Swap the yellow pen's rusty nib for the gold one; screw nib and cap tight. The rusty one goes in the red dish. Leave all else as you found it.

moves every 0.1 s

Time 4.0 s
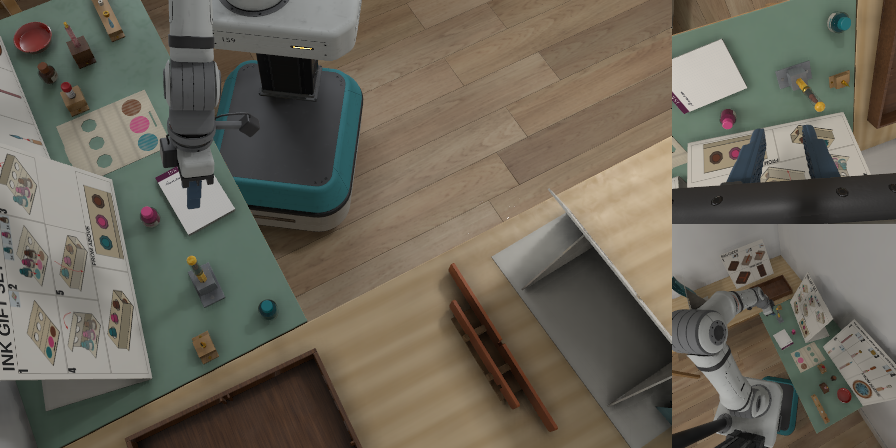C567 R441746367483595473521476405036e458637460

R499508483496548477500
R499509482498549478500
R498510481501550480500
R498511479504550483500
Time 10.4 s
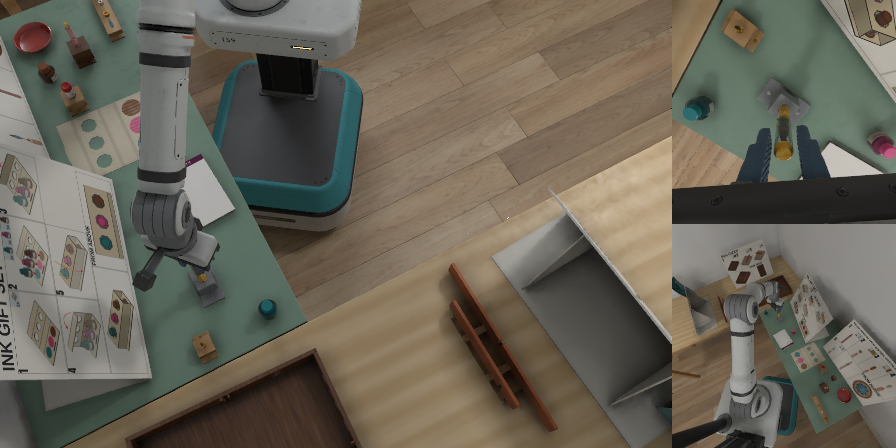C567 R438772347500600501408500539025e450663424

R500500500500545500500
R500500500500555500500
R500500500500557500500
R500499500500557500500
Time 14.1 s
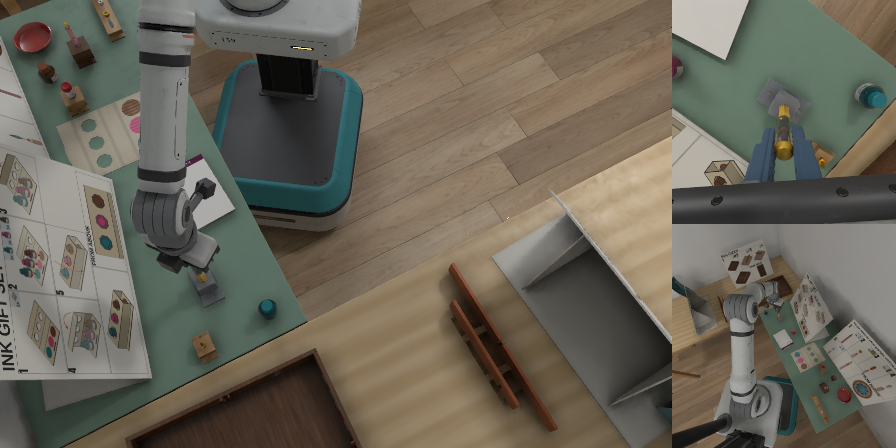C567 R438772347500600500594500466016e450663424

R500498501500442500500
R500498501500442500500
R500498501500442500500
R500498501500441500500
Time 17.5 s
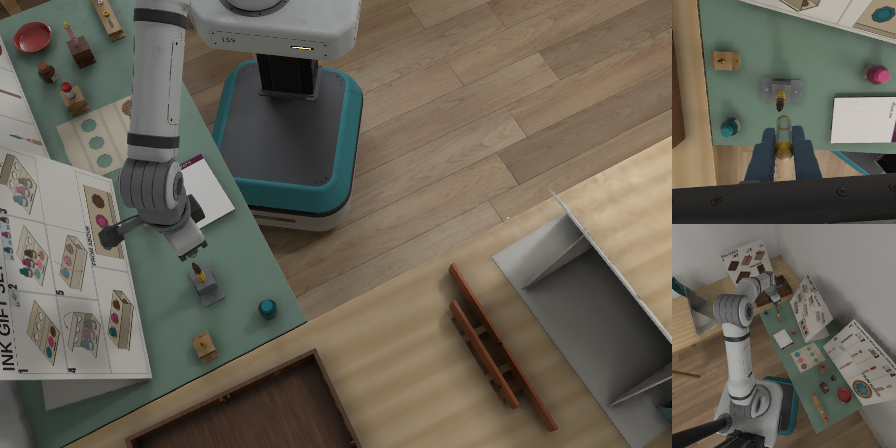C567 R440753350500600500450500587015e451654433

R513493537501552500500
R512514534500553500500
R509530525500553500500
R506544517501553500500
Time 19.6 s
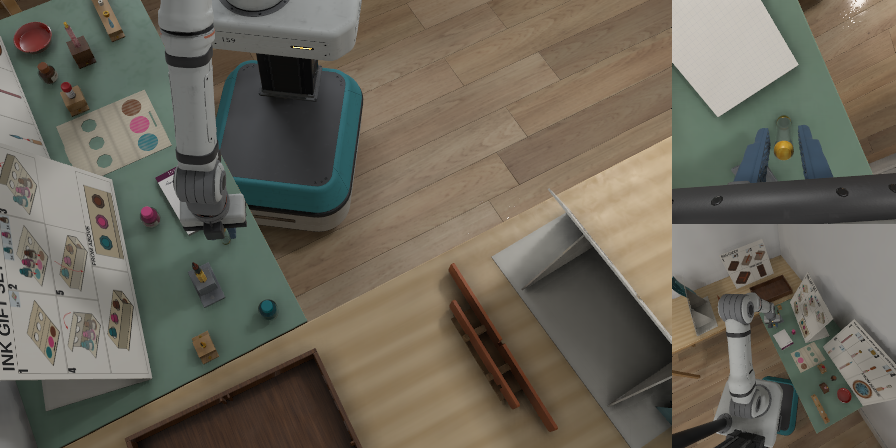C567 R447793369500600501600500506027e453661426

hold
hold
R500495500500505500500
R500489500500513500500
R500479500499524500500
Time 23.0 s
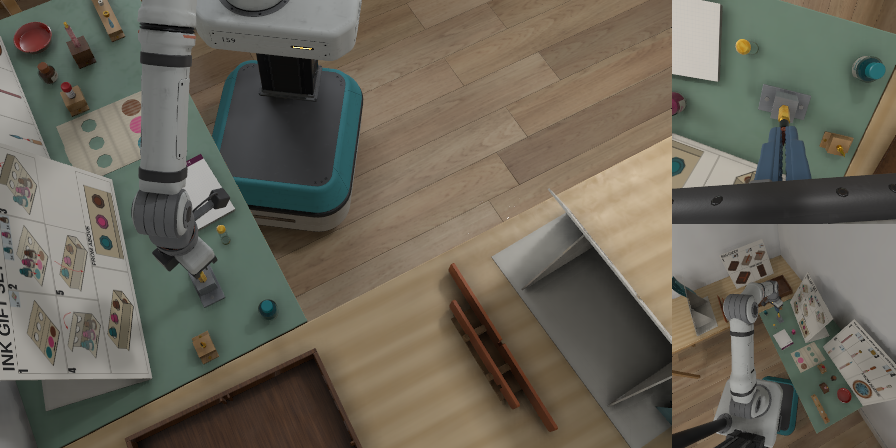C567 R439772347500600501572501430003e450663424

R500499500500441499500
R500499500500441500500
R500499500500441500500
R500499500500442500500
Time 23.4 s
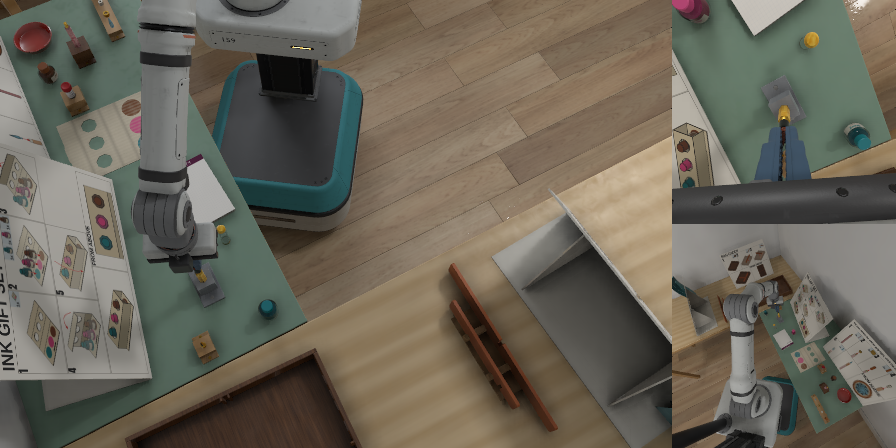C567 R438772347500600501600500506003e450663424

R500499500500442499500
R501499500500441499500
R501499500500441500500
R501499500500441500500
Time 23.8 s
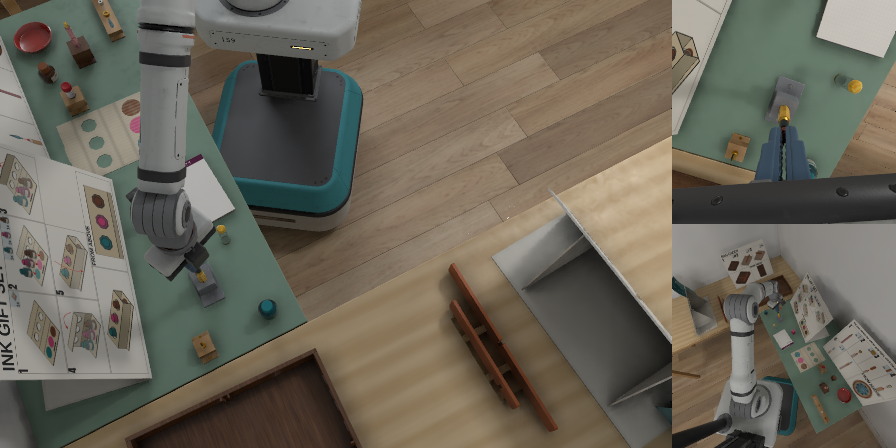C567 R438772347500600501554499584003e450663424

R501499500500441500500
R501499500500442499500
R501499500500442499500
R501499500500441500500
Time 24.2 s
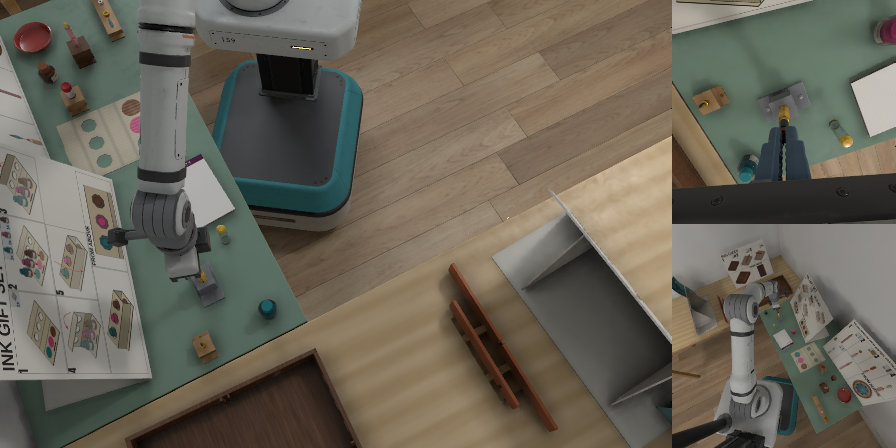C567 R438772347500600501474499596003e450663424

R501499501500441500500
R501499501500441500500
R500499501500446500512
R500499501500467500500
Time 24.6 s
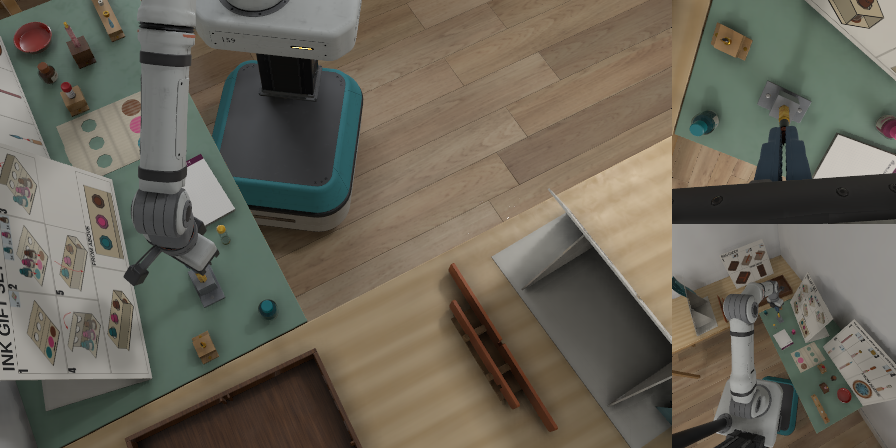C567 R438772346500600500411500546004e450663424

R500499501501493500500
R500499501501523500500
R500501500500545500500
R500501500500556500500
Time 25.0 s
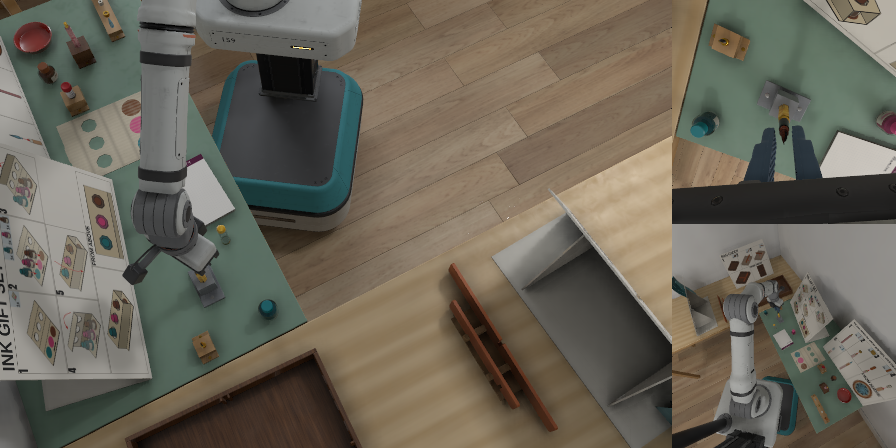C567 R439771347500600501417499556016e450663424

R500500500500557500500
R500500500500557500500
R500501500500558500500
R500501500500558500500
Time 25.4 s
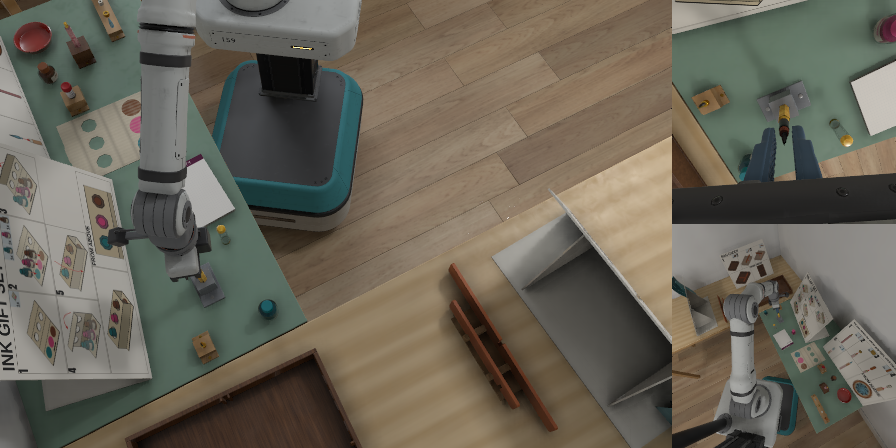C567 R439772347500600501495499600016e450663424

R500500500500558500500
R500500500500557500500
R500500501500557500500
R500501501500558500500
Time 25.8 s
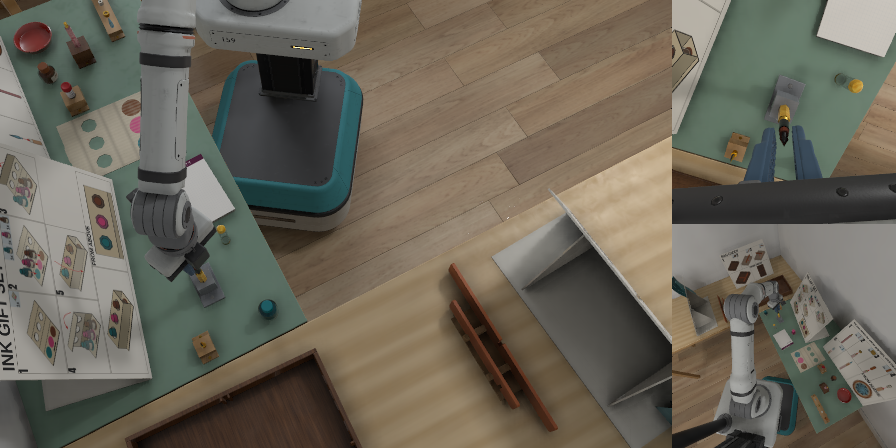C567 R439772347500600501570499572016e450664424

R500500500500558500500
R500500500500558500500
R500501500500557500500
R500501500500557500500
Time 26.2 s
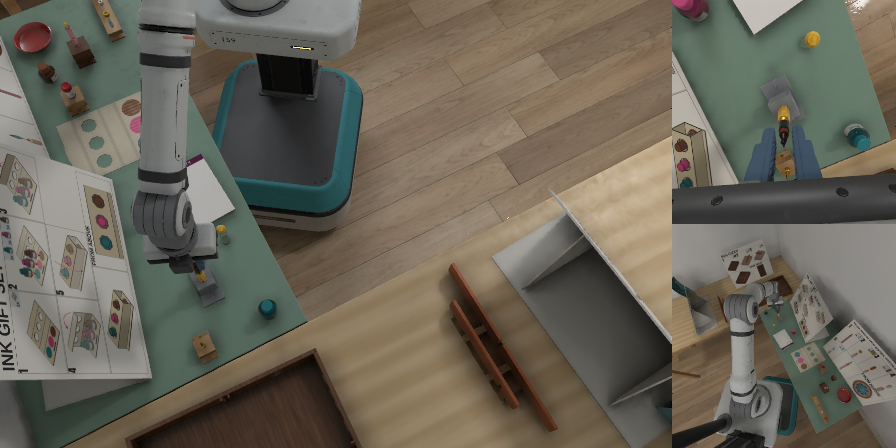C567 R438772347500600500600500497016e450664424

R500501500500558500500
R500500500500558500500
R500500501500557500500
R500500500500557500500
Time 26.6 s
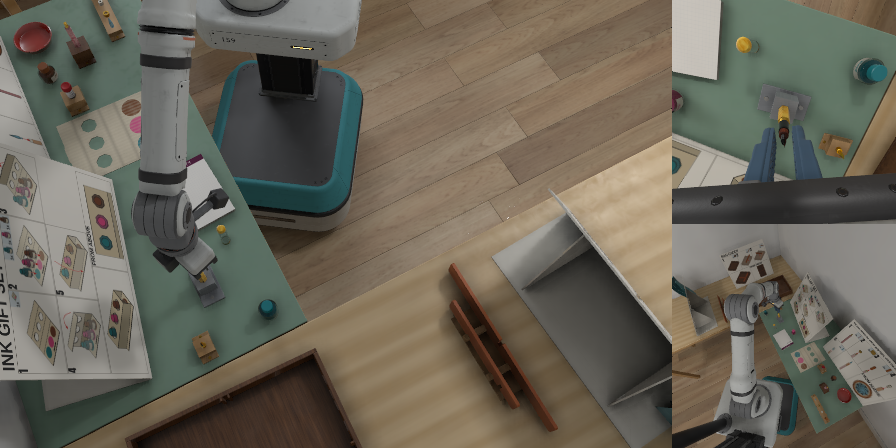C567 R438773347500600501566501425016e450664424

R500500500500558500500
R500501500500558500500
R500501500500558500500
R500500500500557500500
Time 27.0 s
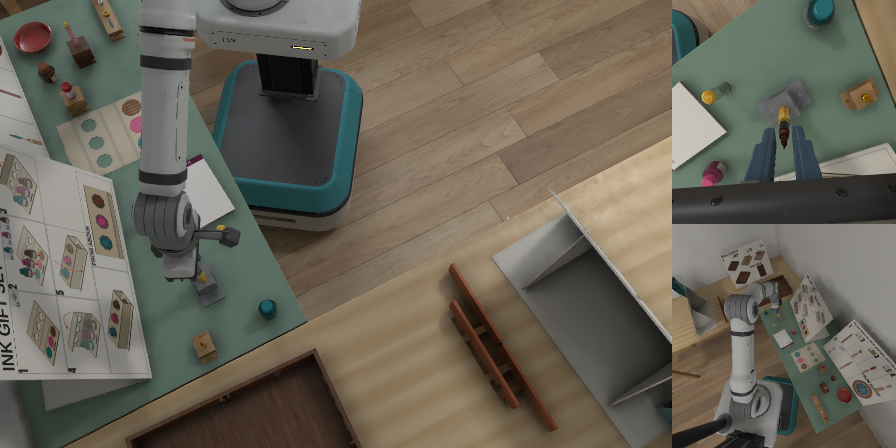C567 R439773347500600501500501400016e450664423

R500500500500554500484
R500500501499538500500
R500500501499519500500
R500499500500506500500
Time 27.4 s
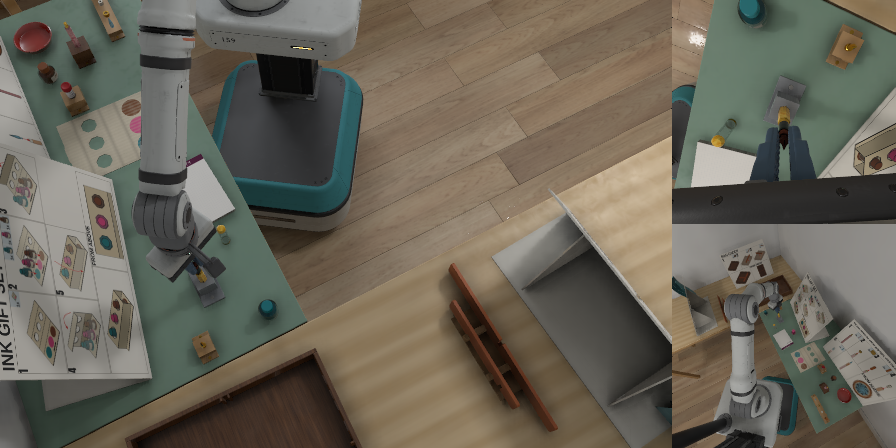C567 R438773347500600500439500421008e450664424

hold
hold
hold
hold
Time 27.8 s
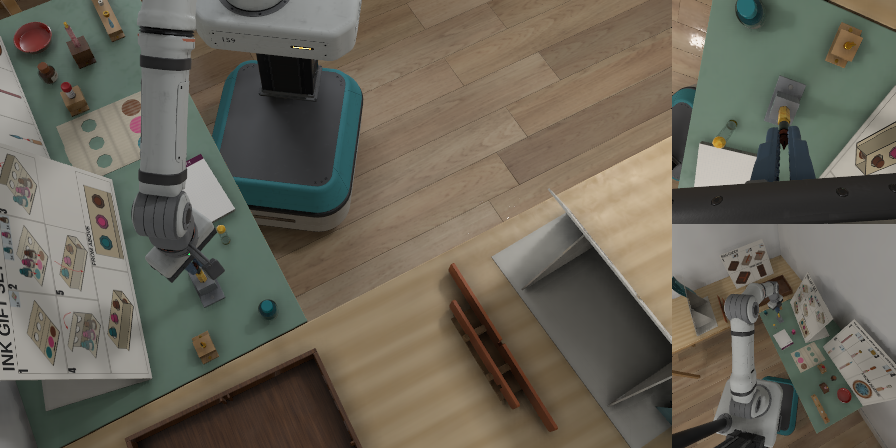C567 R438773347500600501438501422008e450664424

hold
R500499500500479500500
R500499500500457500500
R500499500500447500500
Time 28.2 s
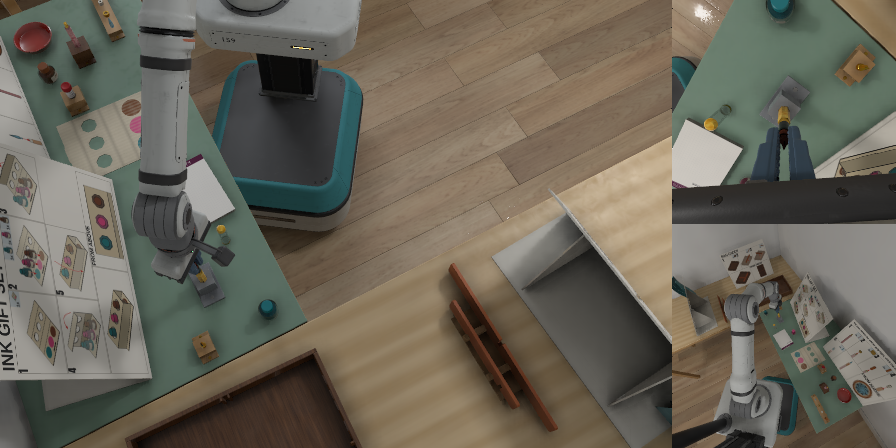C567 R438773347500600501472501404008e450664423

R500499500500446500500
R500499500500446500500
R500499500500446500500
R500499500500446500500
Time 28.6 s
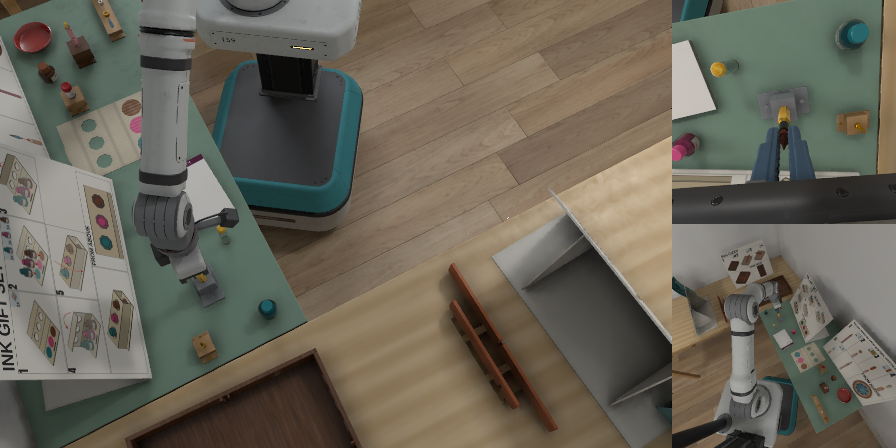C567 R438773347500600501547501412008e450664423

R500499500500446500500
R500499500500446500500
R500499500500446500500
R500499500500446500500
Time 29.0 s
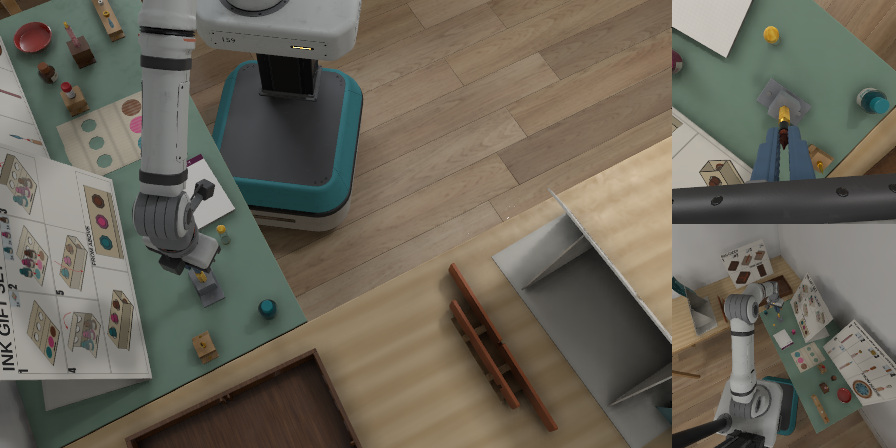C567 R438773347500600501595500469008e450664423

R500499500500446500500
R500500500500446500500
R500500500500446500500
R500500500500446500500
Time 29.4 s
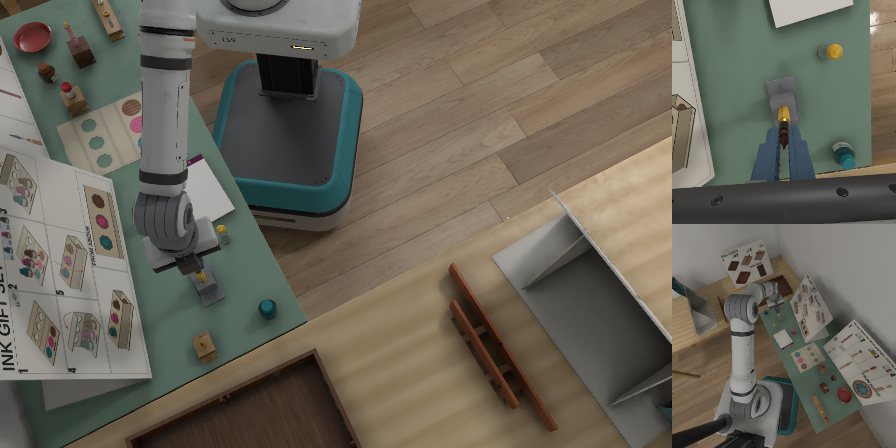C567 R438773347500600501590500545008e450664424

R500500500500446500500
R500500500500446500500
R500500500500445500500
R500500500500445500500
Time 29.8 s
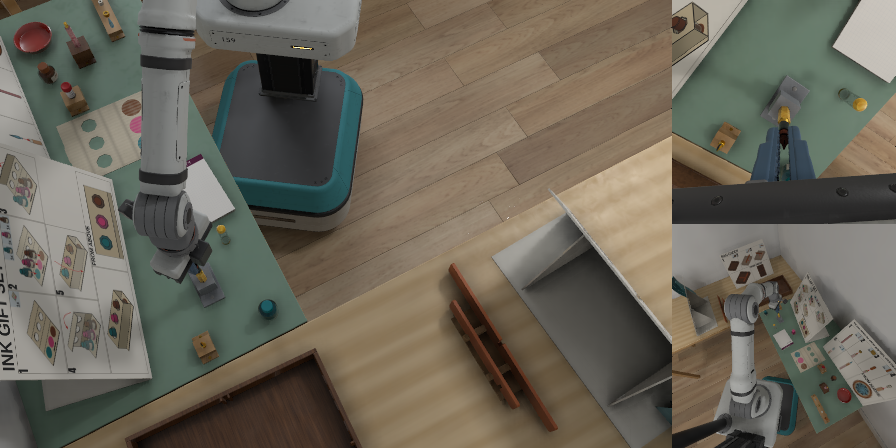C567 R438773347500600501532500595008e450664424

R500500500500446500500
R500500500500446500500
R500500500500446500500
R500500500500446500500
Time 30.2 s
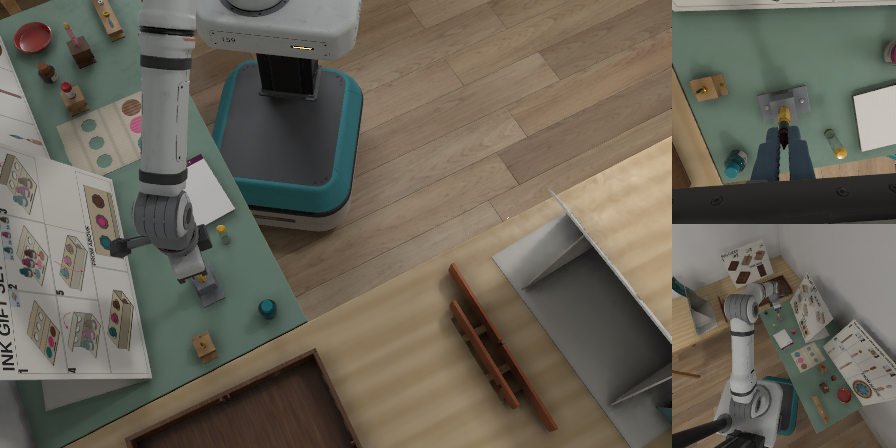C567 R438773347500600501457499590008e450664424

R500500500500446500500
R500500500500446500500
R500500500500450500510
R500500500500469500507
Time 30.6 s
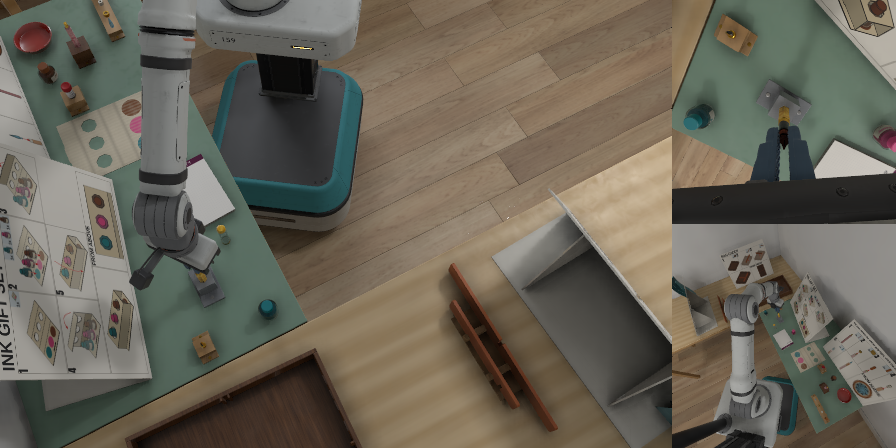C567 R438773347500600501408500540008e450664424

R500500500500494500500
R500500500500523500500
R500499501500545500500
R500499501500556500500
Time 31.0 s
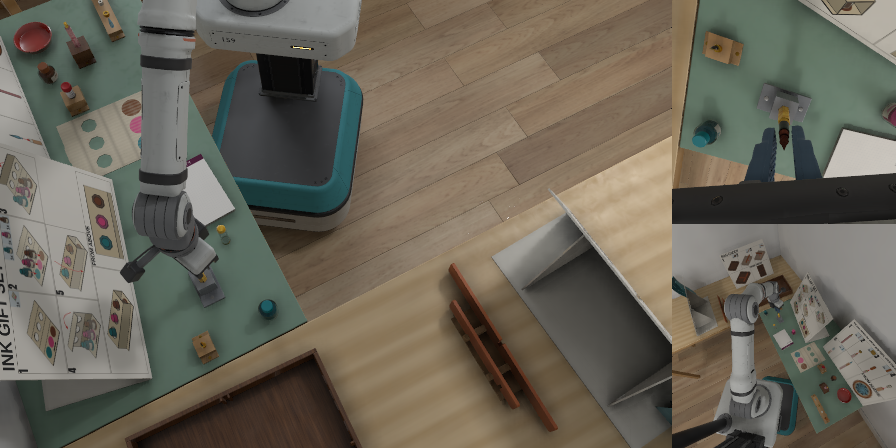C567 R438773347500600501430499572015e450664424

R500500500500558500500
R500500500500558500500
R500500500500558500500
R500499500500557500500
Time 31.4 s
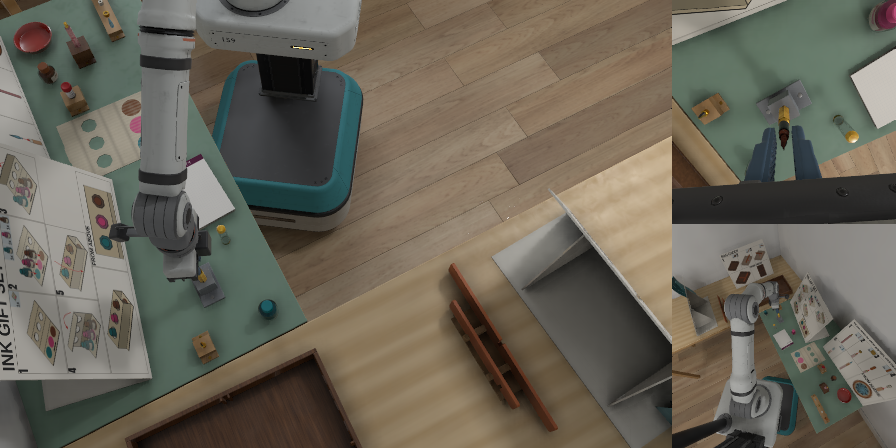C567 R438773347500600501506499600015e450664424

R500500500500557500500
R500500500500558500500
R500500501500558500500
R500499501500557500500
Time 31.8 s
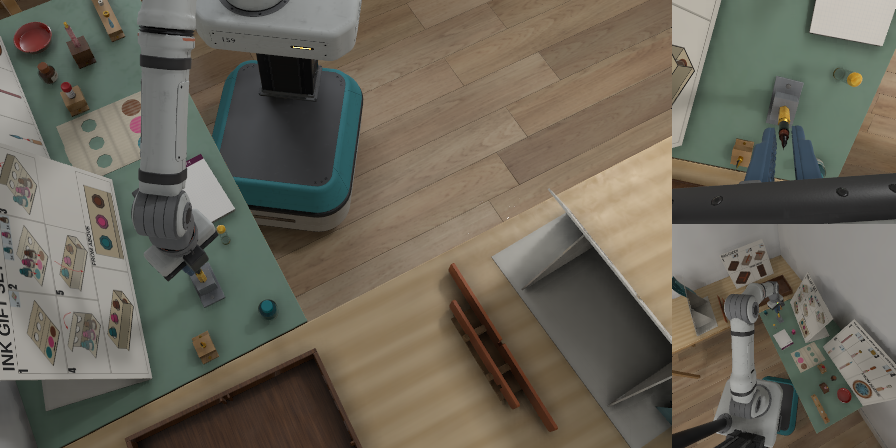C567 R438773347500600500577500564015e450664424

R500500500500557500500
R500500500500558500500
R500500500500558500500
R500499500500558500500
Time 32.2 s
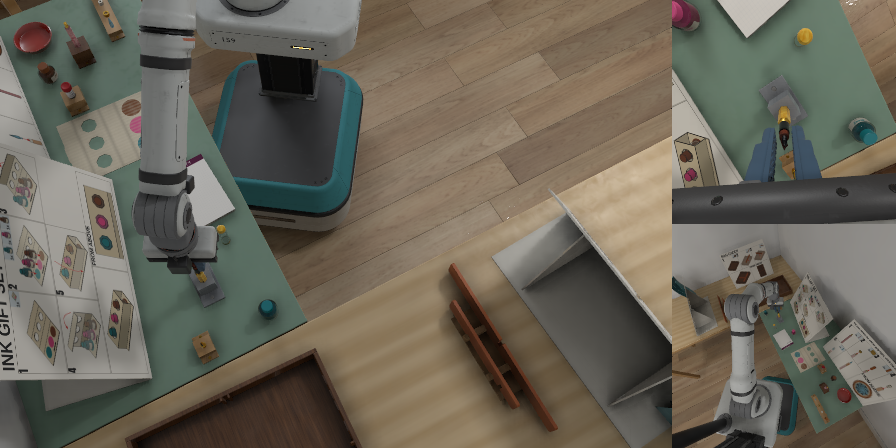C567 R438773347500600500599500487015e450664424

R500499500500557500500
R501500500500557500500
R501500500500558500500
R500500500500558500500
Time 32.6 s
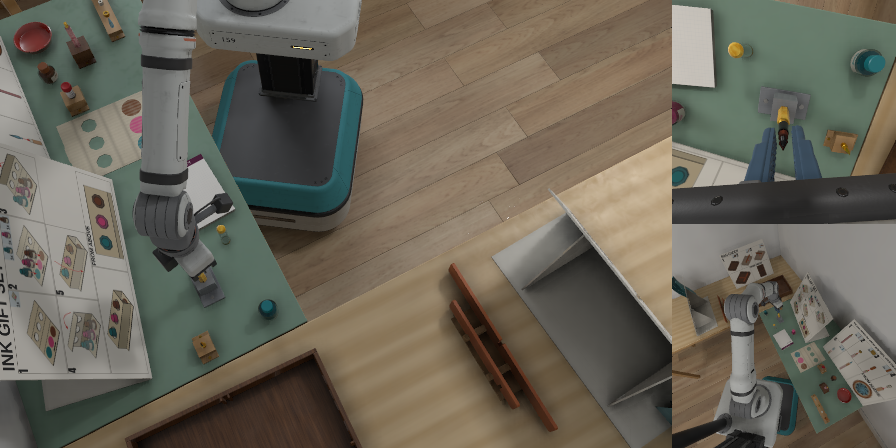C567 R439773347500600501558501418015e450664424

R499500500500557500500
R499500501500557500500
R500499501500558500500
R500499500499558500500
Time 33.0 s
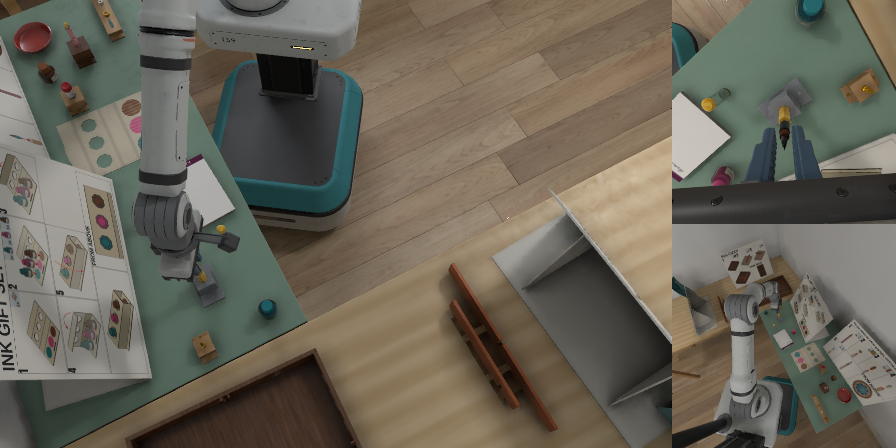C567 R438773347500600501479501402015e450664423

R500499500499554500485
R500500500500538500500
R500500500500519500500
R500500500500506500500
